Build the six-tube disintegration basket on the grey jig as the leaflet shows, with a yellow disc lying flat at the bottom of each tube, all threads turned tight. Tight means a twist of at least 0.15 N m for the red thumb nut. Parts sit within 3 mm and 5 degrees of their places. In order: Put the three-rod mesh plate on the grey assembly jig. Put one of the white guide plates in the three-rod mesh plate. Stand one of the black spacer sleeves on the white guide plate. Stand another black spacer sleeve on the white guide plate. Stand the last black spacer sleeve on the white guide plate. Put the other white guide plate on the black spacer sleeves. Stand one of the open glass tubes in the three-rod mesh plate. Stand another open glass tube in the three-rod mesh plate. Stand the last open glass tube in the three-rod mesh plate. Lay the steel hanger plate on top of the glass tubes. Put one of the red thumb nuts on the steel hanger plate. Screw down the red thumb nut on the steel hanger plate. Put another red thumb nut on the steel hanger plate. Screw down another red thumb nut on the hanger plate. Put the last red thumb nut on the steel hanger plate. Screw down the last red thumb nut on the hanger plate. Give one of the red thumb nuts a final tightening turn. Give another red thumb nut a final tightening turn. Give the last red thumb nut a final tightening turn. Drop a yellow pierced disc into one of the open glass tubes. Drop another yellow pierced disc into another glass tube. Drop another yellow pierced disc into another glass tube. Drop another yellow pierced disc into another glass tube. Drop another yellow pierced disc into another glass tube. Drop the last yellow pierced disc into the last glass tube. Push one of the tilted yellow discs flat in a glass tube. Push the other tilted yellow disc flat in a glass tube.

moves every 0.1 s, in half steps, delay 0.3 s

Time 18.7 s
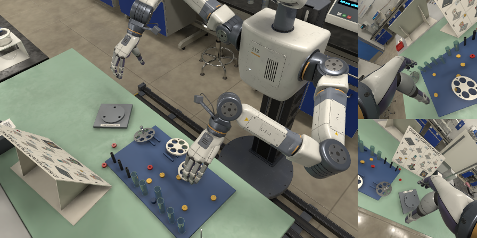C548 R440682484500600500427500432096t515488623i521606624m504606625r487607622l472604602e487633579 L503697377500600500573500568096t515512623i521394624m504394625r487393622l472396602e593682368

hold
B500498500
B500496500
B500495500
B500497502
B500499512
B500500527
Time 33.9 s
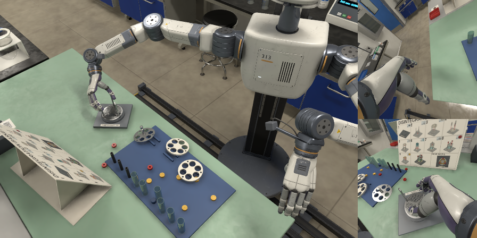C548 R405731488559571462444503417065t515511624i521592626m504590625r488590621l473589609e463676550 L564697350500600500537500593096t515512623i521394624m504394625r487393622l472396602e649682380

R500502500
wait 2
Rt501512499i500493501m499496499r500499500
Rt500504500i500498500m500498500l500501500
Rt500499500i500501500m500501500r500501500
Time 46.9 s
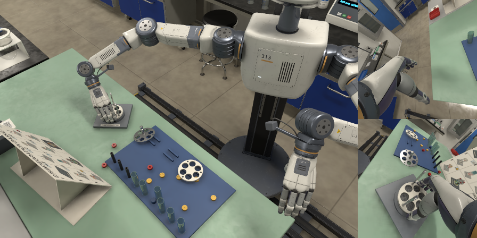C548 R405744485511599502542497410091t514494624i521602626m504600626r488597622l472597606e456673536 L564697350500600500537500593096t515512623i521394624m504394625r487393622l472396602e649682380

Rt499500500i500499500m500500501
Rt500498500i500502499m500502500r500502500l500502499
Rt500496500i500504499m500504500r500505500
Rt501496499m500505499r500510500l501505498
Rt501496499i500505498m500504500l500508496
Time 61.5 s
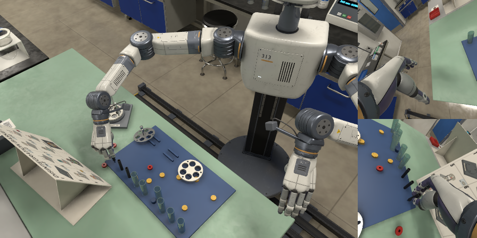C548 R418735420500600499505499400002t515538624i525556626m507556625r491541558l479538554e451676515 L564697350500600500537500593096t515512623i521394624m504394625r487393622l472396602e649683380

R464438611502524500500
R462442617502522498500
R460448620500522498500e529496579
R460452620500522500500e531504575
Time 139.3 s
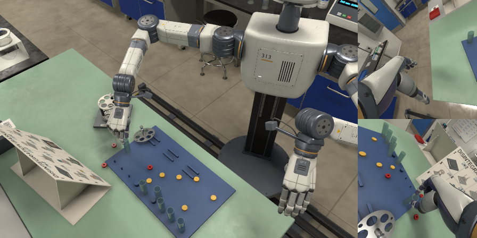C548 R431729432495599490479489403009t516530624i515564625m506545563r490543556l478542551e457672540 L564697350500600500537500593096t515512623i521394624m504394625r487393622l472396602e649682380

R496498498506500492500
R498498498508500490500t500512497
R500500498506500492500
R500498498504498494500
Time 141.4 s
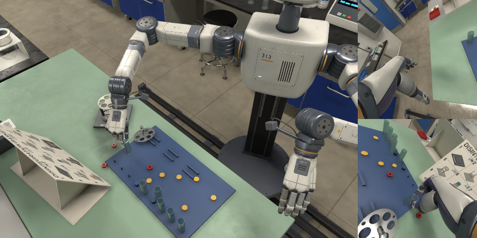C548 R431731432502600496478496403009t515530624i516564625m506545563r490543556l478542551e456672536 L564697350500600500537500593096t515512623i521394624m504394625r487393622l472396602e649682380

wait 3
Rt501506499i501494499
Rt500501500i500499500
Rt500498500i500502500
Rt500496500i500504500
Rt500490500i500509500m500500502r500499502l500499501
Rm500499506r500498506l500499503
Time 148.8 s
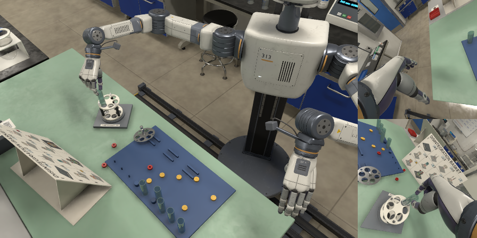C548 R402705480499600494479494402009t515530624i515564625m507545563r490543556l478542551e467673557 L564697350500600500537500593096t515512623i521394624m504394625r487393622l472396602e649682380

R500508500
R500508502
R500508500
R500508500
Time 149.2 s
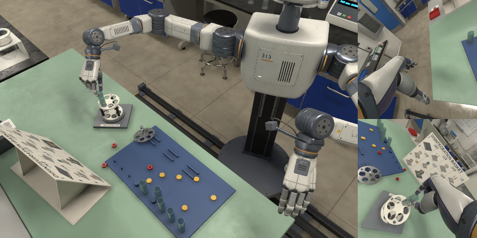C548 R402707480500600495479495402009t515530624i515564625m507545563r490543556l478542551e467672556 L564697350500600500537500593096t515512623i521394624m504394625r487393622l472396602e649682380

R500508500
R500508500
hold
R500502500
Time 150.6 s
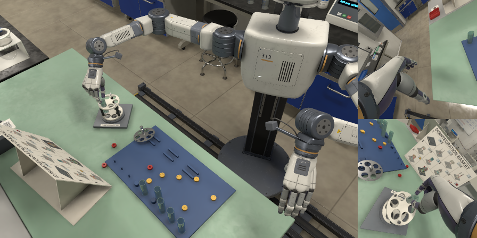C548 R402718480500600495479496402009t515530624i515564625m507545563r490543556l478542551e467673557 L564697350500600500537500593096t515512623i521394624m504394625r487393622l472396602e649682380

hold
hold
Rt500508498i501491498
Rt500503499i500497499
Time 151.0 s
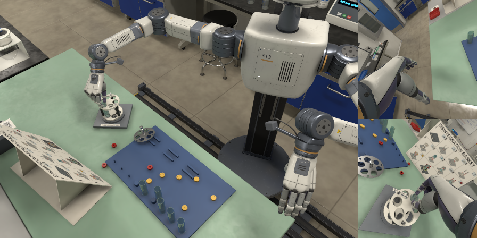C548 R402724480500600495479495402009t515530624i515564625m507545563r490543556l478542551e467673557 L564697350500600500537500593096t515512623i521394624m504394625r487393622l472396602e649682380

Rt500499500i500501500
Rt500497500i500503500
Rt500495500i500505500
R500502500t500493500i500506500m500499505r500498504l501498503
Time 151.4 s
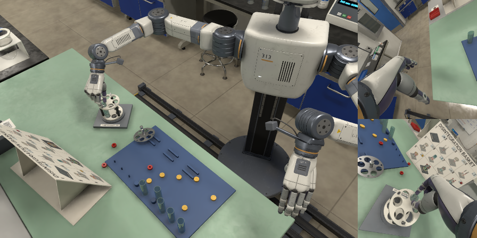C548 R402724480500600495479495402010t515529624i515565625m507545563r490543556l478542551e467673557 L564697350500600500537500593096t515512623i521394624m504394625r487393622l472396602e649682380

Rt500495500m500498507r500499504l500499503
Ri500502500m500499509r500498507l500498505
Rt500497501r500500504l500499503
Rm500501504r500500503l500500503
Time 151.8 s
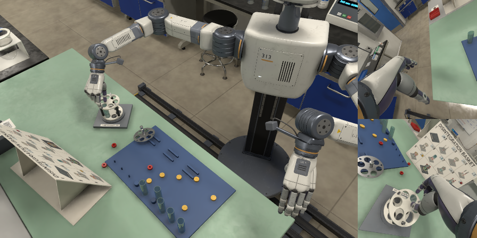C548 R402724480500600495479495402018t515524624i515571625m507544565r490542558l478541553e467673557 L564697350500600500537500593096t515512623i521394624m504394625r487393622l472396602e649682380

Rr500500502l501500502
Rt500497501r500500502
Rr500500502l501500501
Rl500500501
Rr500499501
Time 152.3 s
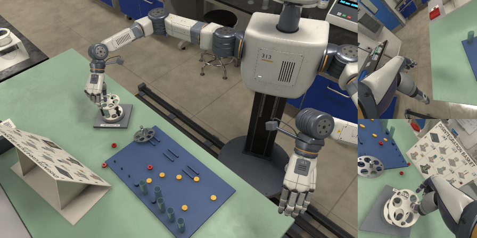C548 R402724480500600495479495402020t515523624i515572625m507543573r490541564l478540558e467673557 L564697350500600500537500593096t515512623i521394624m504394625r487393622l472396602e649682380

R500492500t500497500
R502472498
R511460478t500499500
R528462447t500501500
R545474412t500502500
R556482388
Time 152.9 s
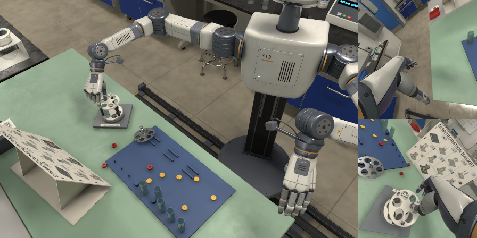C548 R402722480500600495479495402023t515520625i515572625m507544574r490540566l478539559e467673557 L564697350500600500537500593096t515512623i521394624m504394625r487393622l472396602e649682380

R561490374
R563494372
R565496370
R567500371
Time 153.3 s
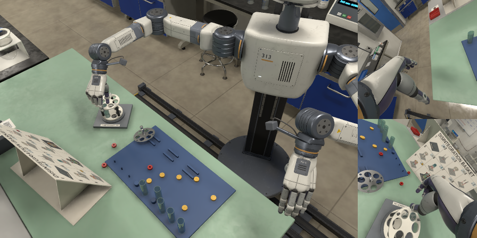C548 R411716462500600495479496402021t515521625i515572625m507544574r490540566l478539559e463671551 L564697350500600500537500593096t515512623i521394624m504394625r487393622l472396602e649682380

R567502371
R567506371
R565508372498500502500
R565510370e474498395 Le500502500
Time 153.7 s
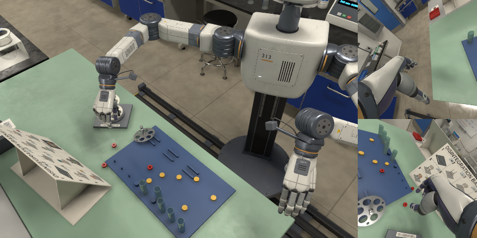C548 R422715440500600496479496402021t515521625i515572625m507544574r490540566l478539559e458671541 L564697350500600500537500593096t515512623i521394624m504394625r487393622l472396602e649682380

R565512372
R563512372
R564520378
R558524388
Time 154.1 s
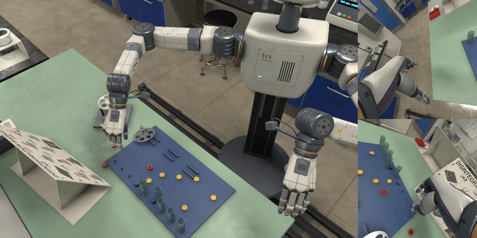C548 R435717415500600495479495402021t515521625i515572625m507544574r490540566l478539559e452672522 L564697350500600500537500593096t515512623i521394624m504394625r487393622l472396602e649682380

R545530412
R528534443
R513530474
hold
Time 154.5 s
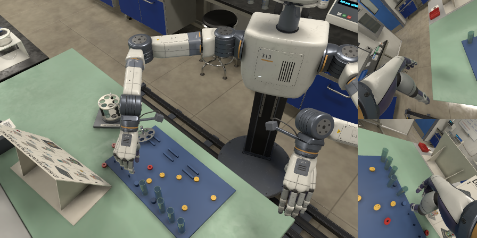C548 R449721388500600495479495402021t515521625i515572625m507544574r490540566l478539559e451673495 L564697350500600500537500593096t515512623i521394624m504394625r487393622l472396602e649682380

hold
hold
hold
R502514500
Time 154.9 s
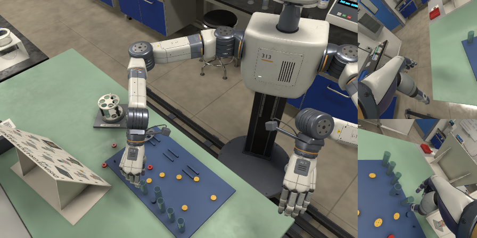C548 R451726383499600495479495402021t515521625i515572625m507544574r490540566l478539559e452674492 L564697350500600500537500593096t515512623i521394624m504394625r487393622l472396602e649682380

R502526500
R504534500
R502526500e500498498
R500518500500500502500e500496498
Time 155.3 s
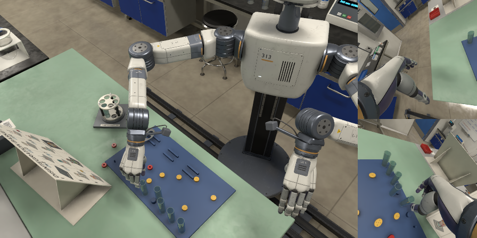C548 R452727383499600495479495402021t515521625i515572625m507544574r490540566l478539559e452674492 L564697350500600500537500593096t515512623i521394624m504394625r487393622l472396602e649682380

Re500496500
hold
hold
hold
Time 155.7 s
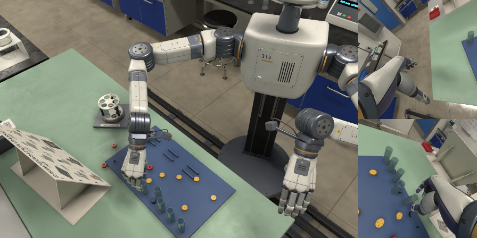C548 R452732383499600495479495402021t515521625i515572625m507544574r490540566l478539559e452675492 L564697350500600500537500593096t515512623i521394624m504394625r487393622l472396602e649683380

Rt500512500i500489500
Rt500505499i500497499
Rt500504500i500497500
Rt500501500i500499500
Rt501506499i501493499r500500499
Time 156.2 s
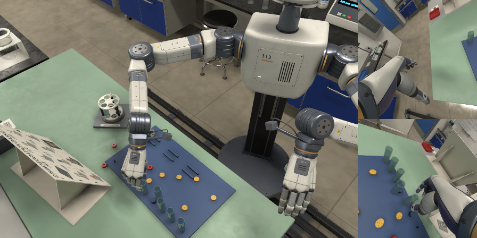C548 R452732383498600495479495402017t515524625i515569625m507544574r490540566l478539559e452675492 L564697350500600500537500593096t515512623i521394624m504394625r487393622l472396602e649683380

Rt501511497i502489497m500500497r500500497l501500498
Rt501513496i502487496
Rm500500497r500500497l501501497
Rm500500497r500500497
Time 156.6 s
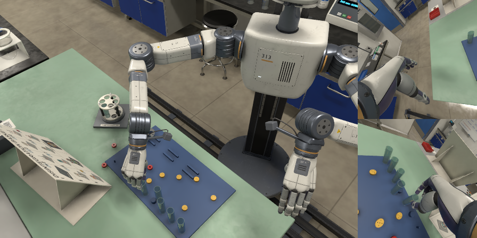C548 R452732383498600495479495402010t515529625i515565625m507544574r490540566l478539559e452675492 L564697350500600500537500593096t515512623i521394624m504394625r487393622l472396602e649683380

Rm500500497l500500498
Rm500500497r500500497l500500498
hold
Rm500500497r500501497l500501498
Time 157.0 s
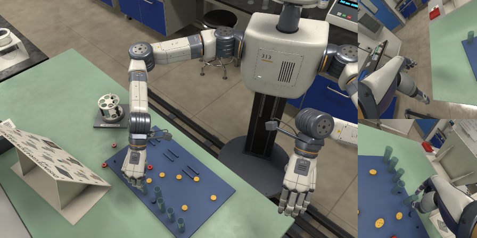C548 R452732383498600495479495402009t515530624i516564625m507544570r490540562l479540556e452675492 L564697350500600500537500593096t515512623i521394624m504394625r487393622l472396602e649683380

R500496500
R500478500m500500497r500501498l500501498
R498458504
R491448522
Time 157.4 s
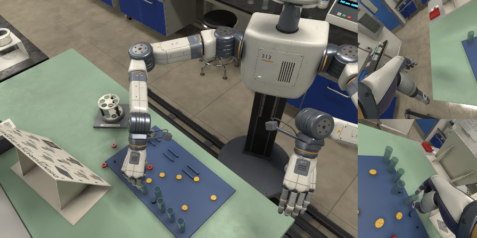C548 R452732383498600495479495402009t515530624i516564625m507544566r490541558l478541553e452675492 L564697350500600500537500593096t515512623i521394624m504394625r487393622l472396602e649683380

R480446547m500501499r500501499l500500499
R465450579
R456452602
R448454618r499502499
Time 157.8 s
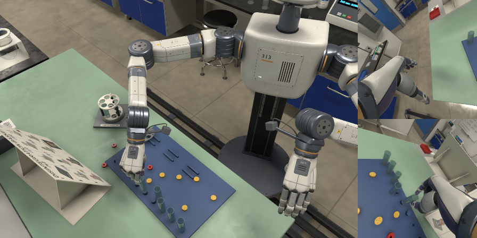C548 R451724386498600495479495402009t515530624i516564625m507544564r490541557l478541552e452673493 L564697350500600500537500593096t515512623i521394624m504394625r487393622l472396602e649683380

R448458622
R448460622
R446462622
R446464622
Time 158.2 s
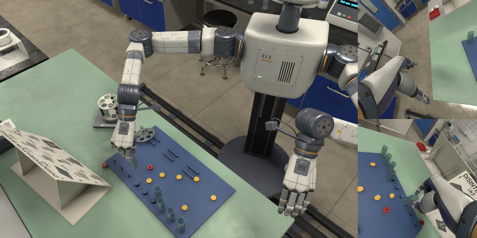C548 R442715405498600494479494402009t515530624i516564625m507545563r490543556l478541551e451671511 L564697350500600500537500593096t515512623i521394624m504394625r487393622l472396602e649683380

R445466624
R447470624
R447472624
R447474624
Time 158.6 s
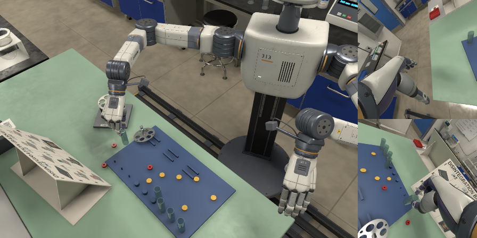C548 R432707429498600494479494402009t515530624i516564625m507545563r489543556l478541551e455671533 L564697350500600500537500593096t515512623i521394624m504394625r487393622l472396602e649683380

R445474626e538512561
R445480624e534516551
R446486622
R456496604
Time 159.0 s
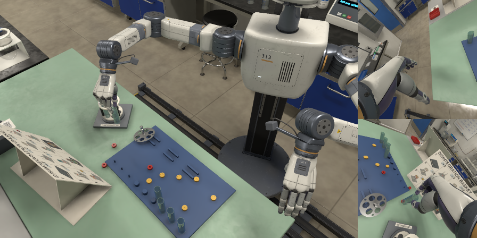C548 R421702453498600494479494402009t515530624i516564625m507545563r489543556l478541551e462672549 L564697350500600500537500593096t515512623i521394624m504394625r487393622l472396602e649683380

R465508581
R480524545
R491536518
R498528502
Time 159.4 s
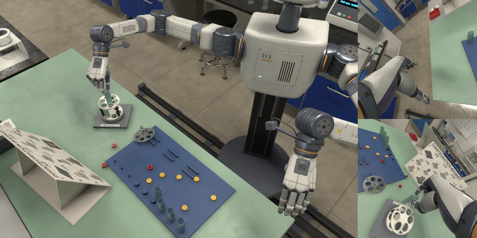C548 R412700476498600494479494402009t515530624i516564625m507545563r489543556l478541551e468674558 L564697350500600500537500593096t515512623i521394624m504394625r487393622l472396602e649682380

R500512500
R502502500500502500500
R502500500
hold
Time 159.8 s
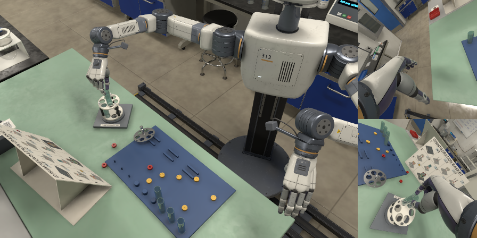C548 R410705480499600495479494402009t515530624i516564625m507545563r489543556l478541551e470675561 L564697350500600500537500593096t515512623i521394624m504394625r487393622l472396602e649683380

hold
R500502500
R500504500
R500508500
R500508498
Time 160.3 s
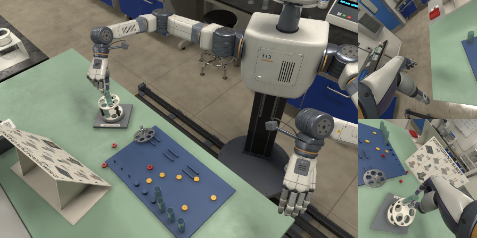C548 R410705480499600495478494403009t515530624i516564625m507545563r489543556l478541551e471675561 L564697350500600500537500593096t515512623i521394624m504394625r487393622l472396602e649682380

R500508498
R500508500
R500508500
R500508500
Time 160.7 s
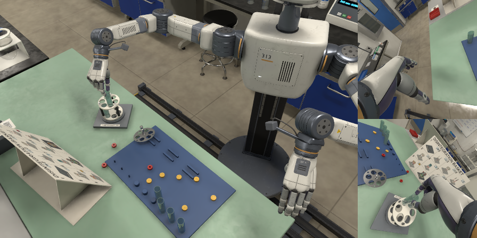C548 R410706479499600495478495403009t515530624i516564625m507545563r489543556l478541551e471675561 L564697350500600500537500593096t515512623i521394624m504394625r487393622l472396602e649682380

R500508500
R500508500
R500506500
hold
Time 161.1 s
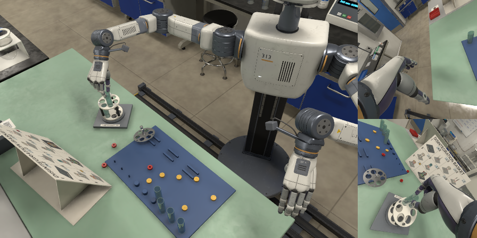C548 R410708479499600495478494403009t515530624i516564625m507545563r489543556l478541551e471675561 L564697350500600500537500593096t515512623i521394624m504394625r487393622l472396602e649682380

hold
hold
R500520500
R500540502
R500556502e504510504
